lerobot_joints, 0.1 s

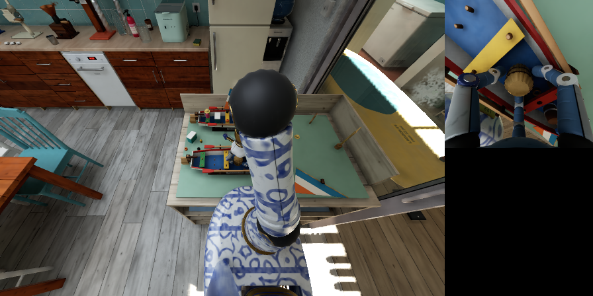R joints -45 22 -38 135 29 31 55, 373 70 930, 0 2 -100, 34 -94 -2, 52, tips 0 -34 147, 30 17 147, -29 17 146. Torso joints 582. Base. Head 0 57. Camera 10 151 1593, 55 0 -84, 0 -100 0
{"j1.pos": -45.4, "j2.pos": 22.0, "j3.pos": -37.6, "j4.pos": 134.5, "j5.pos": 29.0, "j6.pos": 31.0, "j7.pos": 54.8, "grip.pos": 37, "thumb_x.pos": 0.0, "thumb_y.pos": -34.1, "thumb_z.pos": 146.9, "index_x.pos": 29.8, "index_y.pos": 17.0, "index_z.pos": 146.9, "middle_x.pos": -29.5, "middle_y.pos": 17.4, "middle_z.pos": 146.4, "t1.pos": 581.9, "forward.pos": 0.0, "left.pos": 0.0, "turn_left.pos": 0.0, "pan.pos": -0.1, "tilt.pos": 56.9}

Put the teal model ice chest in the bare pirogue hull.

{"j1.pos": -49.5, "j2.pos": 18.1, "j3.pos": -41.7, "j4.pos": 133.5, "j5.pos": 23.5, "j6.pos": 35.0, "j7.pos": 60.0, "grip.pos": 37, "thumb_x.pos": 0.0, "thumb_y.pos": -34.2, "thumb_z.pos": 146.8, "index_x.pos": 30.0, "index_y.pos": 17.0, "index_z.pos": 146.8, "middle_x.pos": -29.2, "middle_y.pos": 16.9, "middle_z.pos": 146.3, "t1.pos": 581.9, "forward.pos": 0.0, "left.pos": 0.1, "turn_left.pos": 0.0, "pan.pos": -0.2, "tilt.pos": 56.9}
